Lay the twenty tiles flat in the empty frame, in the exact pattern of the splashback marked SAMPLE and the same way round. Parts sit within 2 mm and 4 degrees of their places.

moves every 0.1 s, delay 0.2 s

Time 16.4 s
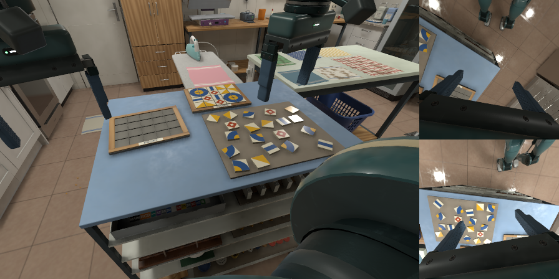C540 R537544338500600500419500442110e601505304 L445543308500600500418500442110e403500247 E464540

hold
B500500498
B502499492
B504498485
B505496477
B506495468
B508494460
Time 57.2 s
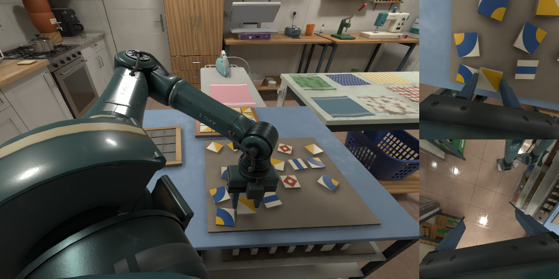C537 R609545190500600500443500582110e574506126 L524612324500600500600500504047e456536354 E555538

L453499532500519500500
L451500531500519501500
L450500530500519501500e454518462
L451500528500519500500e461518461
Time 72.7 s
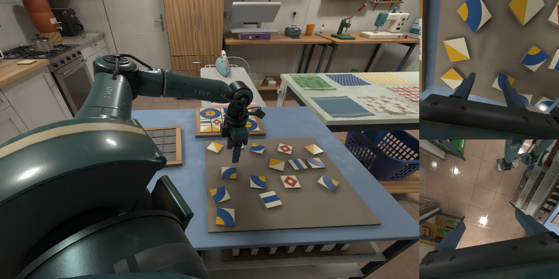C537 R609545190500600500443500582110e574506125 L523610371500600500517500401059e453538353 E555538

L556500499
L555500498501499500500
L556501498
L554502498
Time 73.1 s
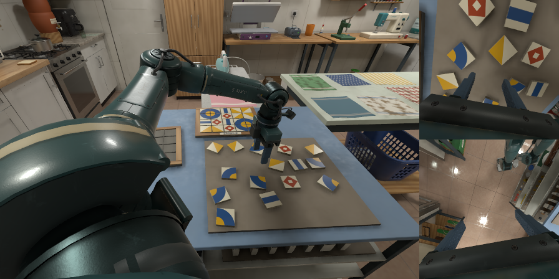C537 R609545190500600500443500582110e574506125 L546610370500600500518500402059e476536355 E555538

L552505499500500499500
L544509499500499499500
L530513499
L516513500
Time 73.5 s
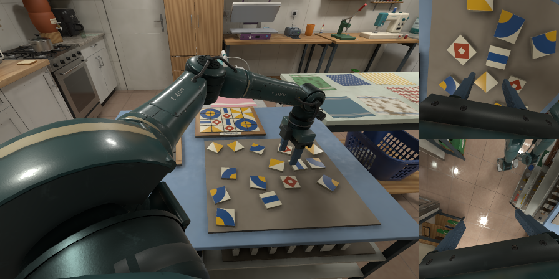C537 R609545190500600500443500582110e574506125 L569611370500600500518500402059e499539350 E555538

L506507501
hold
hold
hold
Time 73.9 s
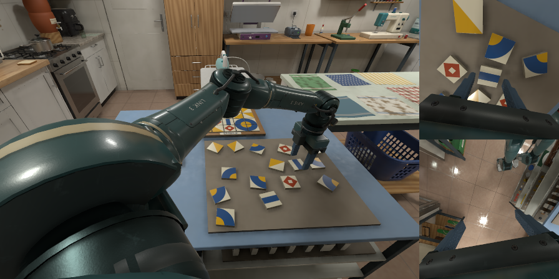C537 R609545190500600500443500582110e574506125 L578616369500600500519500402059e509543346 E555538

L500506500501501500500
L500512499501502500500
L499511499
L500506500
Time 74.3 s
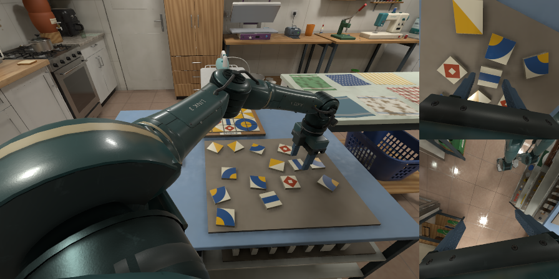C537 R609545190500600500443500582110e574506125 L578617369500600501518501402059e509543346 E555538

hold
hold
hold
L500500500500500500479
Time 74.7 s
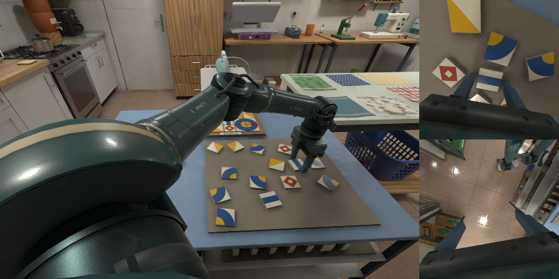C537 R609545190500600500443500582110e574506125 L578620369500600501518501402059e509545346 E555538

hold
hold
hold
hold
hold
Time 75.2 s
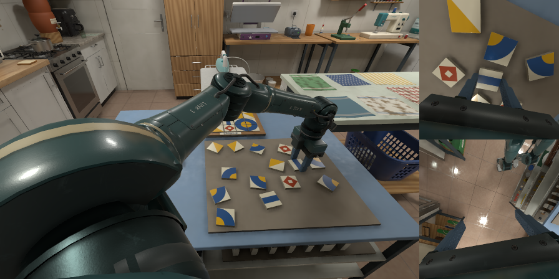C537 R609545190500600500443500582110e574506125 L578620369500600501518501402048e509545346 E555538

L499495500
L498487500
L489480504
L472479509
L458483514e458484518
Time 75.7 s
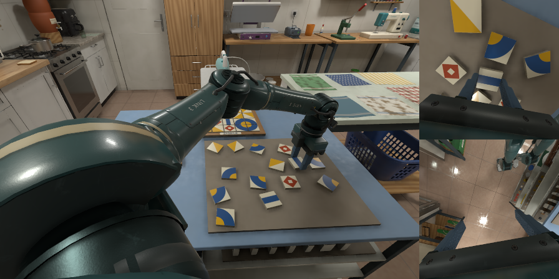C537 R609545190500600500443500582110e574506125 L577616369500600501517501402047e508544346 E555538

L449490516499501501500e452488516
L447496516e452491512
L447499516
L447499517
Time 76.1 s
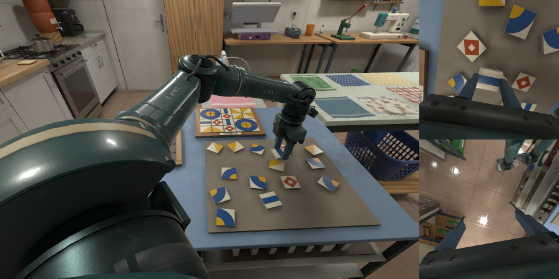C537 R609545190500600500443500582110e574507125 L563611374501600501517501401047e493538353 E555538

L447500517
L446500517
L446500516499501500500
L447500516
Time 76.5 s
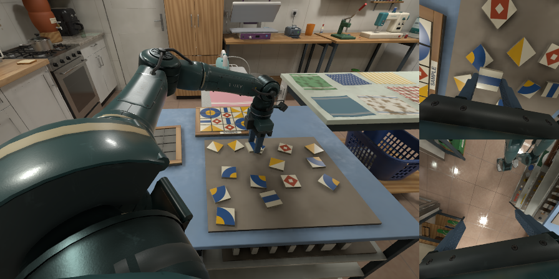C537 R609544190500600500443500582110e574506126 L537609382500600501516501401047e472535355 E555538

L447500516
L447500517
L447500516
L447500516e467503488
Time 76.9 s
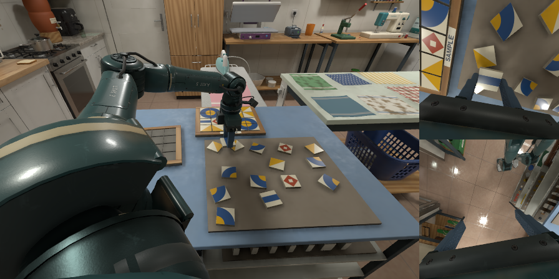C537 R609544190500600500443500582110e574506126 L515609389500600500516500401047e453537353 E555538

L447499517
L447499517500501500500
L448500516
L447500517
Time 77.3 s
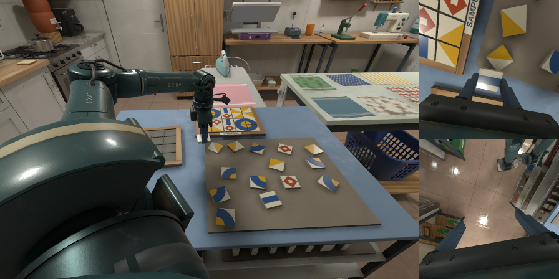C537 R609545190500600500443500582110e574506125 L492610396500600500516500401047e438540348 E555538

L447500517
L448500516500500500500
L447500516
L447500516
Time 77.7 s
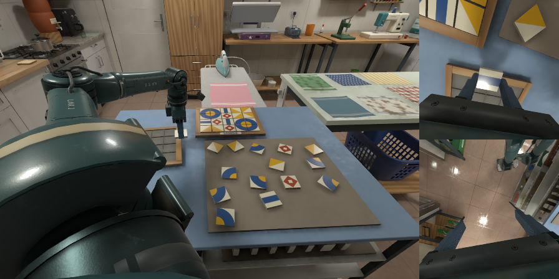C537 R609545190500600500443500582110e574506125 L470610403500600500515500401047e429542343 E555538

L447500517500501500500
L449502517
L451505516
L460508513
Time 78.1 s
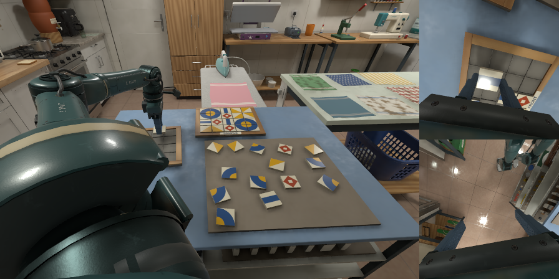C537 R609545190500600500443500582110e574506125 L448610410501600500514500401047e424543340 E555538

L474511509
L487510504
hold
L499501500
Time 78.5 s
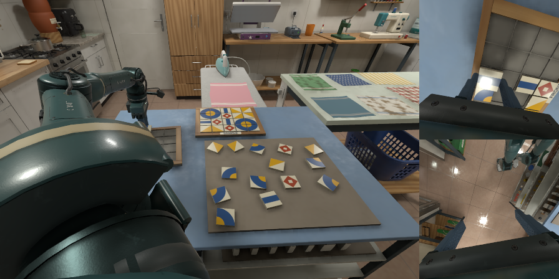C537 R609545190500600500443500582110e574506125 L433614415501600500514500401047e427543341 E555538

hold
hold
L501504499
L501508499
L500509499500501500500
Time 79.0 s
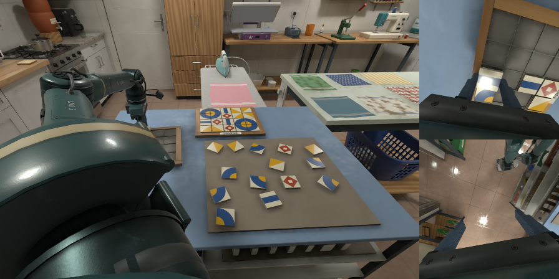C537 R609545190500600500443500582110e574506125 L432615415500600500514500401047e427543342 E555538

L500507500
L500505500
L500503500
hold
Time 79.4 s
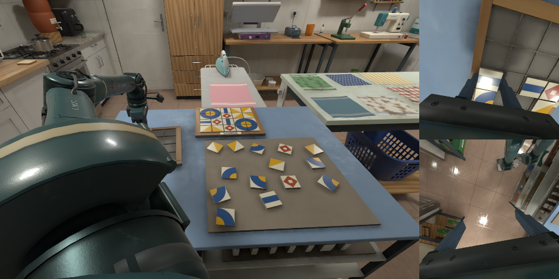C537 R609545190500600500443500582110e574506125 L433618415500600500513500401047e428543342 E555538

hold
L500500500500500500510
L500500500500500500506
hold
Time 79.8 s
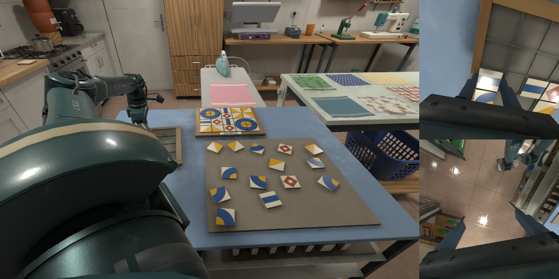C537 R609545190500600500443500582110e574506125 L432619415500600500513500401048e428543343 E555538

hold
L501499500500500500506
L503492500
L508484499500499499500
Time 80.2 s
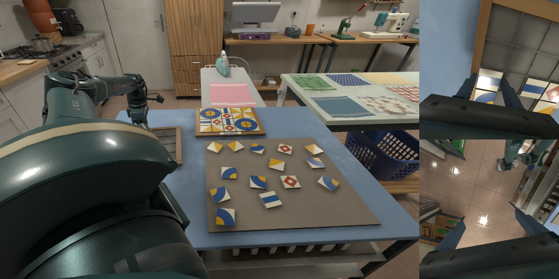C537 R609545190500600500443500582110e574506125 L432619415500600500513500401054e428543343 E555538

L523480496500499498500
L539482494500498496500
L551488493501498495500
L554495492501498495500
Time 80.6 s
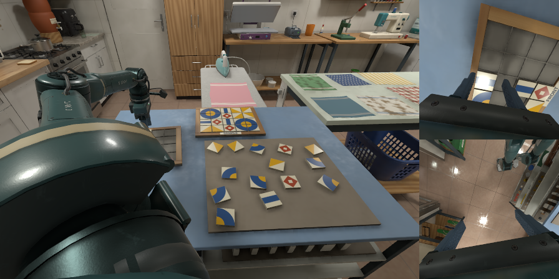C537 R609545190500600500443500582110e574506126 L439612414503600500514500401059e426543341 E555538

L557499491501498495500
L559500491501497495500
L557500492501497495500
L558500492501498494500
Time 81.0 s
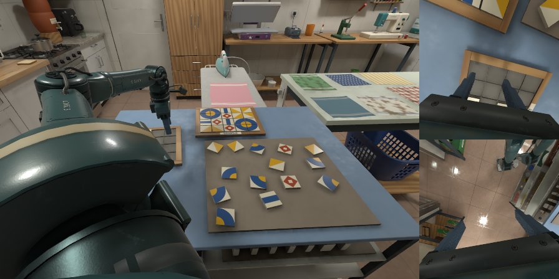C537 R609545190500600500443500582110e574506125 L462610410510600502517500402059e426542341 E555538

L557501492501498494500
L557501492501498494500
L557500492501498494500
L557500492501497495500
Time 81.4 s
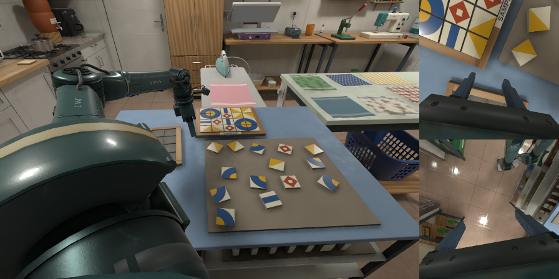C537 R609545190500600500443500582110e574506125 L487610407517598504521500402059e432542345 E555538

Re500500500 L557500492501497495500e526495512
L556501492502498495500
L558499492502498494500
L557500491501498494500
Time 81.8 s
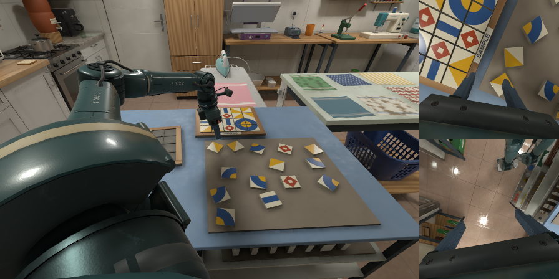C537 R609545190500600500443500582110e574506125 L511610403524597506525500403059e442541350 E555538

L558500492502497494500
L556501493502497495500
L557500492502498495500
L557500492502498495500
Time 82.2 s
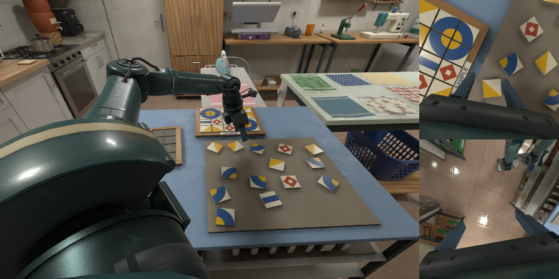C537 R609545190500600500443500582110e574506125 L535610400532594509528500404059e455540354 E555538

L557500492502498494500
L557500492502498494500e541500501
L556500492502497495500
L558499492503497495500
